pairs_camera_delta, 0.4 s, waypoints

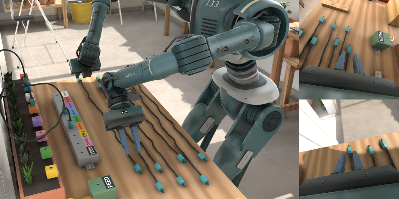R -274 -101 1570, -30 32 90, 91 -17 37, 24. L -47 143 1108, 28 93 -25, -92 19 -35, 24. Base. Camera 688, 0 -89 -46

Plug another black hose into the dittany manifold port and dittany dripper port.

R: position x=-11 y=+17 z=+40 rotation rx=+0.0 ry=+0.2 rz=-0.5 | L: position x=+14 y=+44 z=-11 rotation rx=+0.0 ry=-0.3 rz=+0.4
